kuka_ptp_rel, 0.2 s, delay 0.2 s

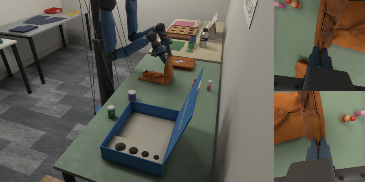R joints -19 -5 127 3 -92 -74, 460 -73 203, 45 21 -87, 89 1 46, 6. L joints -19 -5 127 3 -92 -72, 461 75 202, 45 -21 -87, -89 -2 -46, 6. Torso joints 741. Base. Camera 776 -1492 881, -30 78 -55, 93 36 -1

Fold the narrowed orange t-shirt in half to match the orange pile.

R: PTP_REL {A1 -1.21, A2 -3.08, A3 0.92, A4 -0.26, A5 1.39, A6 1.16}
R: GRIP(7.6)
L: PTP_REL {A1 -1.31, A2 -2.91, A3 0.81, A4 -0.44, A5 1.28, A6 1.28}
L: GRIP(7.3)
